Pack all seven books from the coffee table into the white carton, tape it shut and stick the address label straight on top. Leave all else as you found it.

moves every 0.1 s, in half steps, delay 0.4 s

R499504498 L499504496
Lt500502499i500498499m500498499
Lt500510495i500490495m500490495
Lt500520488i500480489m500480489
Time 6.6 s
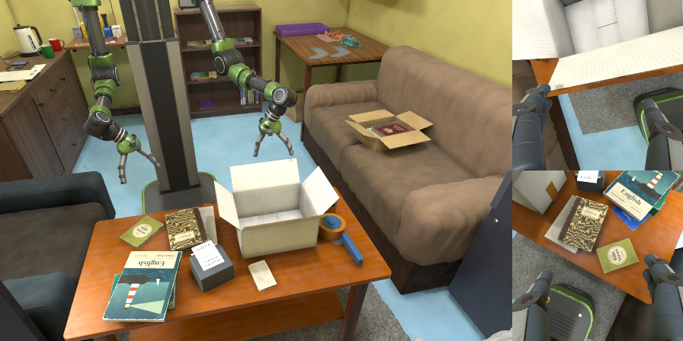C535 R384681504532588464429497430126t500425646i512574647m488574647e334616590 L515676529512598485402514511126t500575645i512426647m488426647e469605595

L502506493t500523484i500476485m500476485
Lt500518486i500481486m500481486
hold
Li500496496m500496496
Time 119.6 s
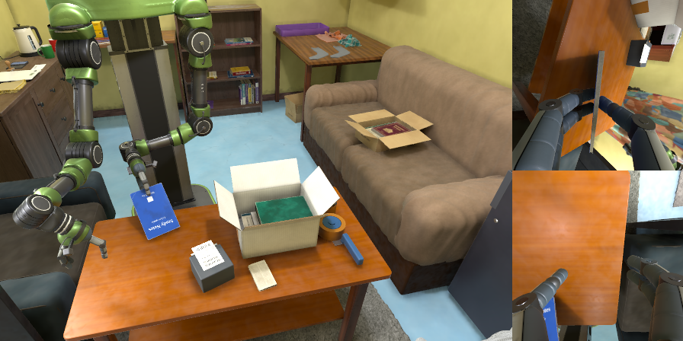C535 R360705418500600500404500471086t500447646i512550647m488550647e339658499 L385707505540565436535424445000t500507644i512491645m488491645e430675593

L552376501499474496500
L565372497499470496500
L575376495497466497500
L583380493497464497500
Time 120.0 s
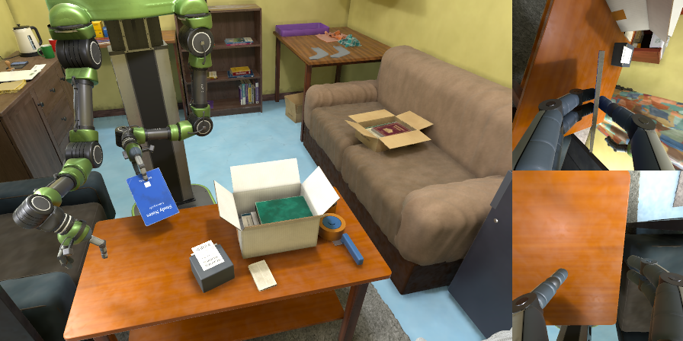C535 R360705418500600500404500471086t500447646i512550647m488550647e339658499 L387686504543564437536424447000t500507644i512491645m488491645e431675593

L590388489497464497500
L597398485499464496500
L605412481497464497500
L612428477497464497500
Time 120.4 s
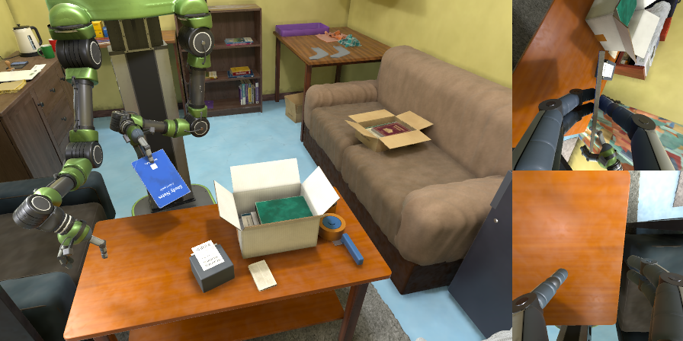C535 R360705418500600500404500471086t500447646i512550647m488550647e339658499 L398665504555563445544423454000t500507644i512491645m488491645e427674590

L621446472497464497500
L628464468499462496500
L635480464498462494500
L639494461498462494500
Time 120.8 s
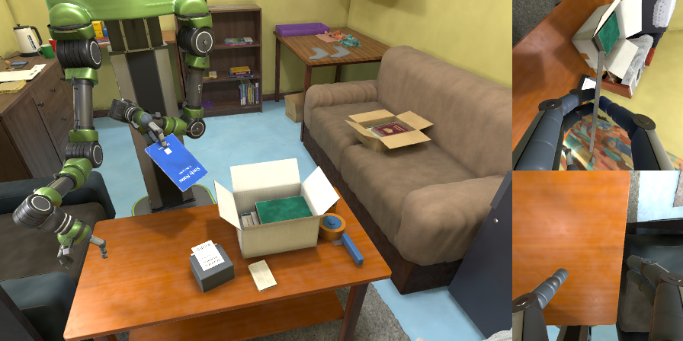C535 R360705418500600500404500471086t500447646i512550647m488550647e339658499 L415648501566562458552422465000t500507644i512491645m488491645e422673583

L642502458497464495500
L642510458497464497500
L644516458497464497500
L644522458497464497500
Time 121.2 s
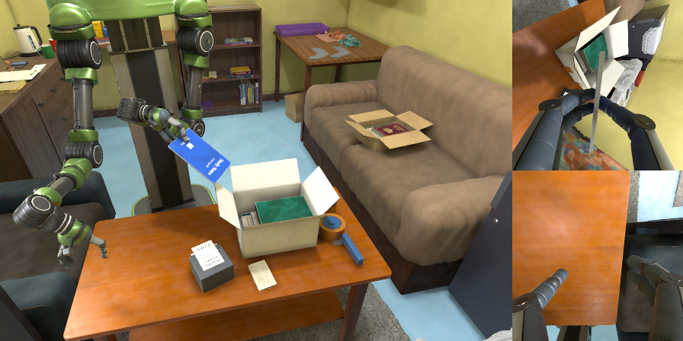C535 R360705418500600500404500471086t500447646i512550647m488550647e339658499 L437642495574561473557421477000t500507644i512491645m488491645e423672576

L643526456497466497500
L642528456497466497500
L642530456499466496500
L640534457499466496500
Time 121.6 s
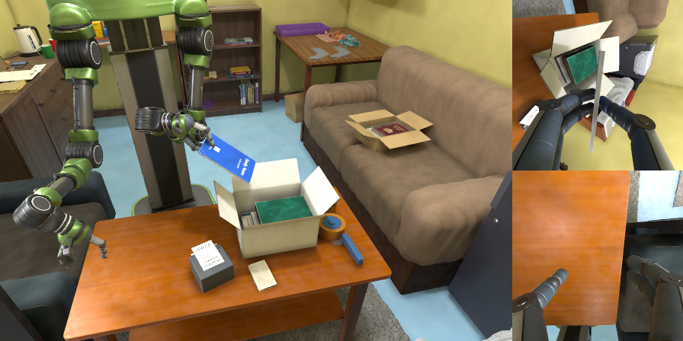C535 R360705418500600500404500471086t500447646i512550647m488550647e339658499 L461643488580560489559420490000t500507644i512491645m488491645e427670568

L626538460499470496500
L603542467498478499500
L569538478498486499500
L536526488
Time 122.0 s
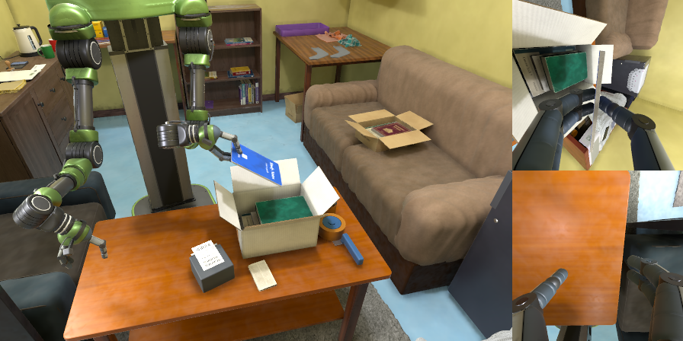C535 R360705418500600500404500471086t500447646i512550647m488550647e339658499 L485647481581558506558419503000t500507644i512491645m488491645e434666558

hold
Li500518491
hold
L501502502
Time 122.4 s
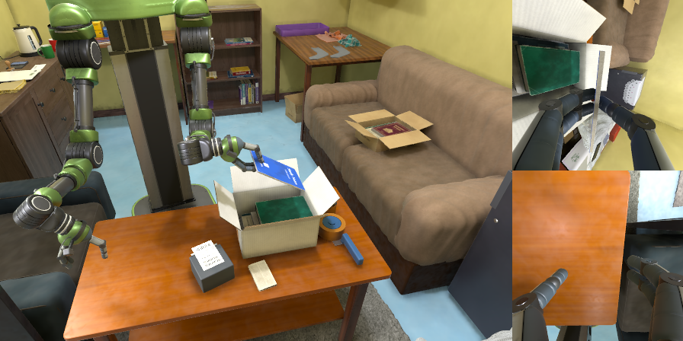C535 R361705418500600500404500471086t500447646i512550647m488550647e339658499 L502653476580557516556418511000t500507644i512491645m488491645e440661548

L502504501
L509512504499500502500
L518526506500500506500
L536550511497500511500
L551572513496500516500
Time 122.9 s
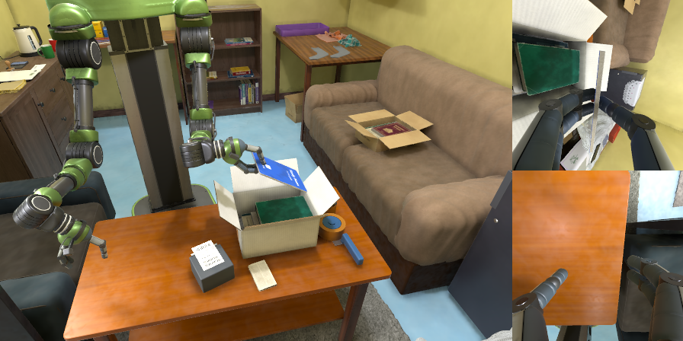C535 R360705418500600500404500471086t500447646i512550647m488550647e339658499 L502654475580557516556418511000t500507644i512491645m488491645e441661548

L554582515496500518500
L546580510497500513500
L529572509498500509500
L518562506
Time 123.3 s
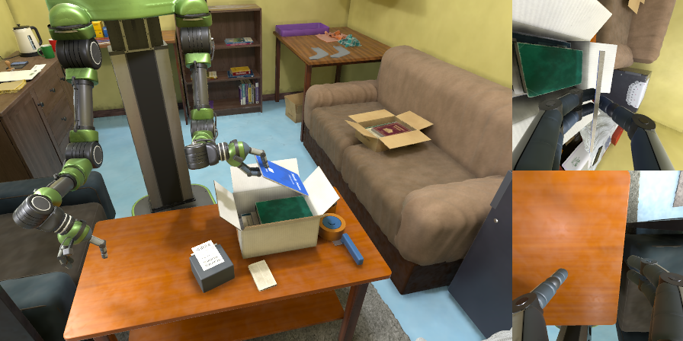C535 R360705418500600500404500471086t500447646i512550647m488550647e339658499 L506659476578561516559421512000t500507644i512491645m488491645e442661548

L509548504
L505538503499500502500t500482490i500514494m500514494
L503538503497500511500t500494497i500505498m500505498
L501542502495500520500t500501500i500499500m500499500
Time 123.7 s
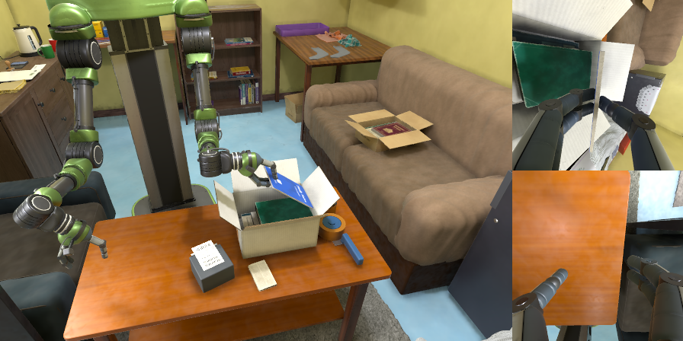C535 R361705418500600500404500471086t500447646i512550647m488550647e339658499 L513673478573567515565425513000t500507644i512491645m488491645e445663551

L494536502496500524500t500502500i500498500m500498500
L485528500495502520500t500499499i500500499m500499500
L481520497496502518500t500500499i500499500m500499500
L479518497498500515500t500503500i500497500m500496500
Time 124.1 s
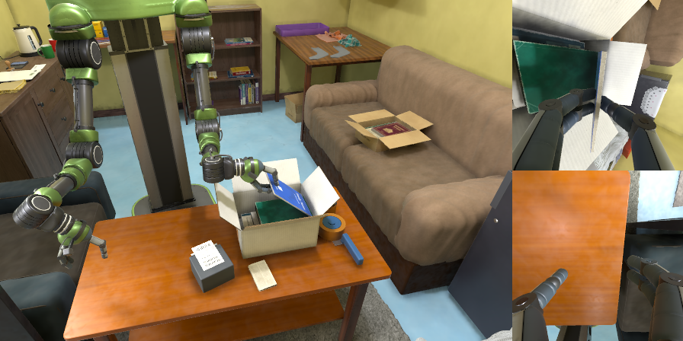C535 R360705418500600500404500471086t500447646i512550647m488550647e339658499 L514680478571569514568428514000t500508644i512490645m488491645e446663552

L478520495497500513500t500514501i500488501m500488501
L479528497498500509500t500514501i500486501m500488501
L479536497i500486501m500492501
L481544499499500502500i500494501
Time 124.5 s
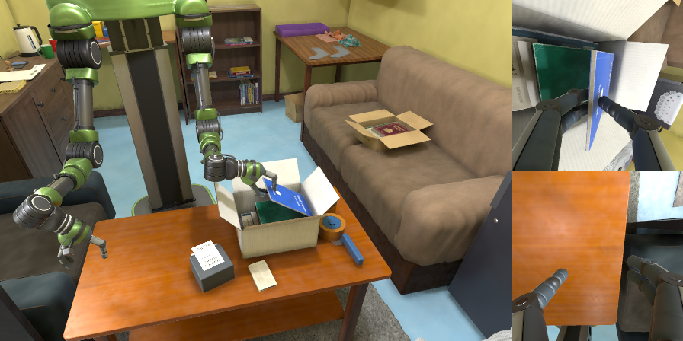C535 R360705418500600500404500471086t500447646i512550647m488550647e339658499 L512685477562577512576437515004t500509644i512488645m488488645e446663552

L483548498499500504500i500502500
L485550498498500507500i500505500
L487550499498500509500t500500501
L487550499497500511500
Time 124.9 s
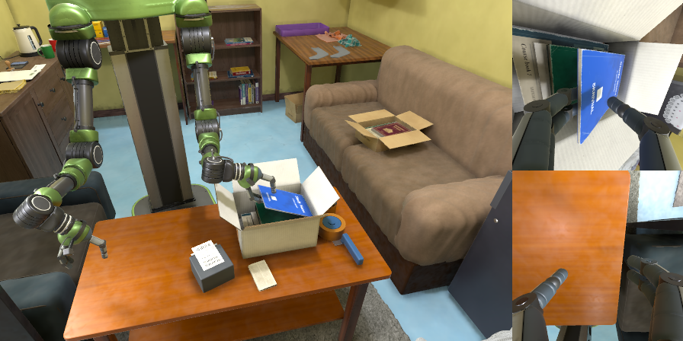C535 R360705418500600500404500471086t500447646i512550647m488550647e339658499 L508690476558580512579441516031t500523645i512473646m488476646e446663552

L485548500497500511500
L481542499499500511500
L470530496m500501500
L463512493t500497500m500504500
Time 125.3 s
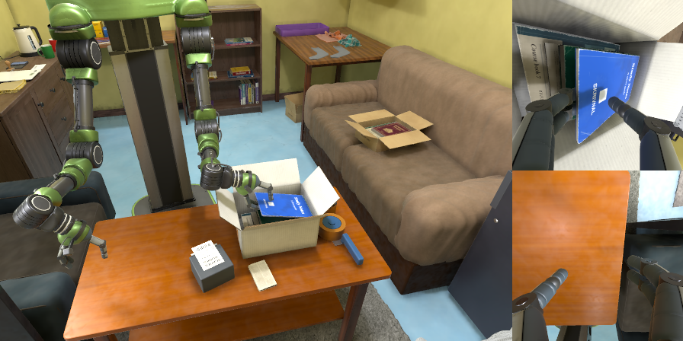C535 R360705418500600500404500471086t500447646i512550647m488550647e339658499 L505698476555583511581444516031t500524645i512476647m488475646e445663552

L472482497499502502500t500496499i500502500m500502500
L487448507499506502500t500489496i500508498m500507498
L488406526499516502500t500482493i500514496m500513496
L480374542499528504500t500486494
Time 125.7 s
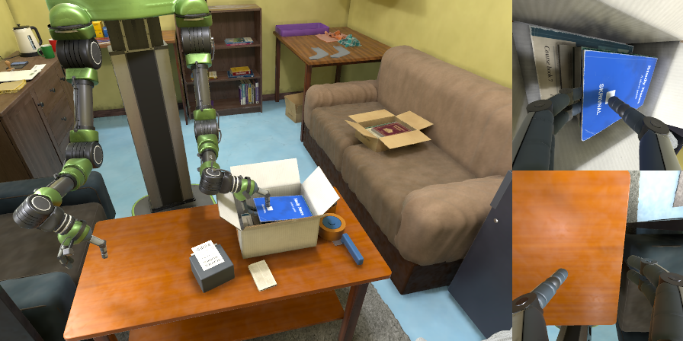C535 R361705418500600500404500471086t500447646i512550647m488550647e339658499 L501704475551585510584448516030t500524646i512477646m488476646e445663552

L471356553500538506500t500509503i500496502m500497502
L467354554500542508500
L467376540495546514500
L468410521492550523500
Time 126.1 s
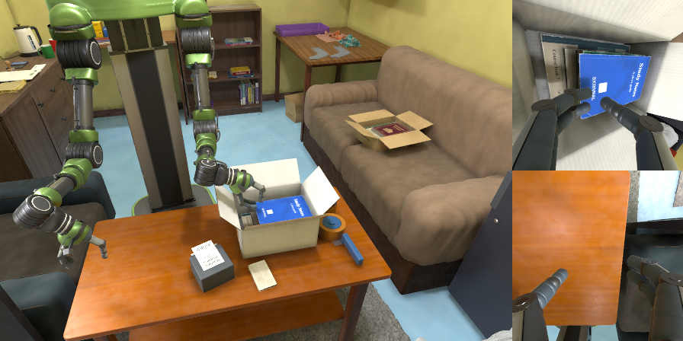C535 R360705418500600500404500471086t500447646i512550647m488550647e339658499 L498694477550586507585449512006t500509641i512487644m488486644e443665555

L474450496486554535500
L476478479483556544500
L477494469480558551500
L478500464479560553500
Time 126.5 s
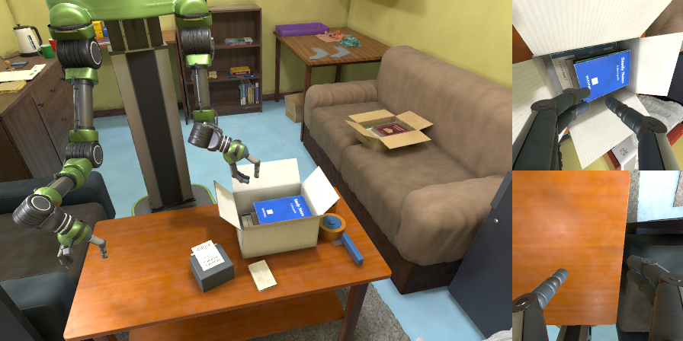C535 R360705418500600500404500471086t500447646i512550647m488550647e339658499 L492671484544589494589455491022t500520645i512481647m488481647e442669565

L478502462477562554500
L476502463477560554500
L476502465478554549500
L480502470482546542500
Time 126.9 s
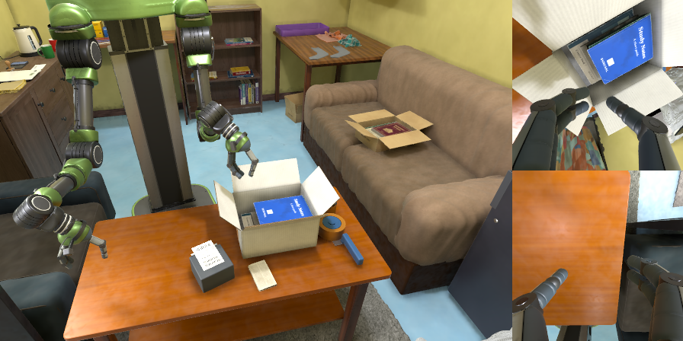C535 R360705418500600500404500471086t500447646i512550647m488550647e339658499 L487667480515596475591476465024t500521645i512480647m488481647e444670568

L487502481487530528500
L494502491
hold
hold
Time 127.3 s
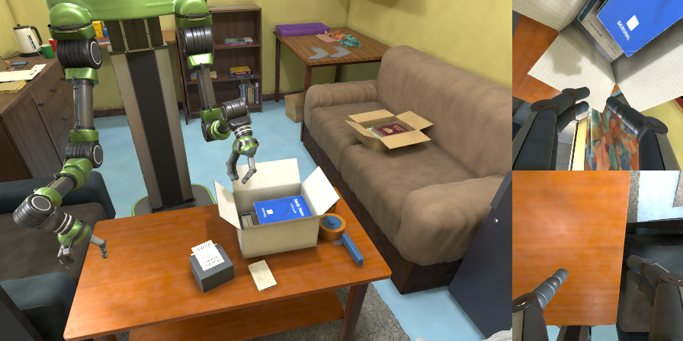C535 R361705418500600500404500471086t500447646i512550647m488550647e339658499 L483667473477591465578496438024t500521645i512480647m488481647e451669568

hold
L501502502500500500500
B505505505
B513514514
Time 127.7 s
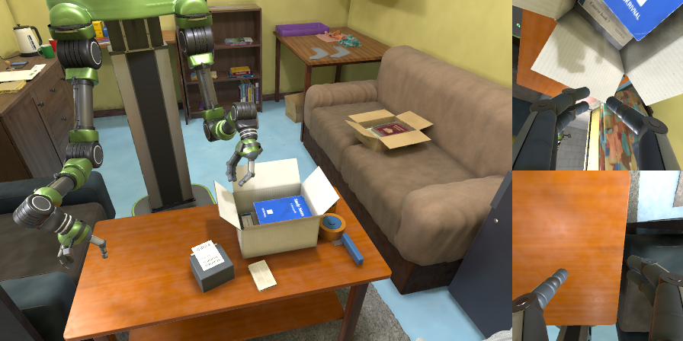C535 R361705418500600500404500471086t500447646i512550647m488550647e339658499 L481667471465587464572500430024t500521645i512480647m488481647e454669567

B522524523
B530533531
B536540538
B540545543
B541547545
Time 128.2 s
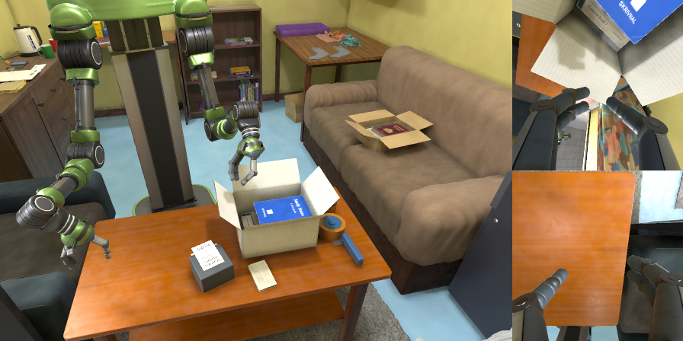C535 R366705417501600500405500470086t500447646i512550647m488550647e344658497 L485667472467587463573499432024t500521645i512480647m488481647e457669567

B541547545
B539545543
B536540538
B530533532
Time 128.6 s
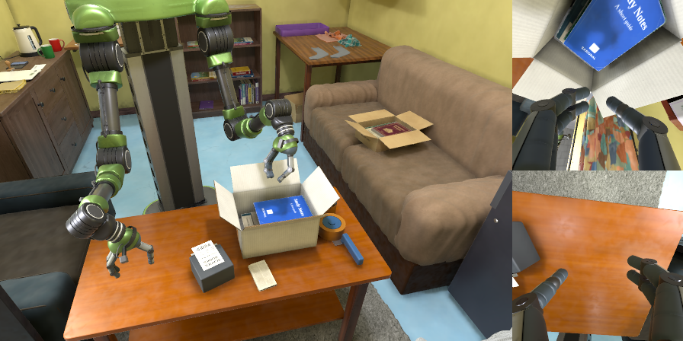C535 R407705410500600500409500460086t500447646i512550647m488550647e375658488 L520668477470587460580500440024t500521645i512480647m488481647e481669569

B522525524
B514515516
hold
hold
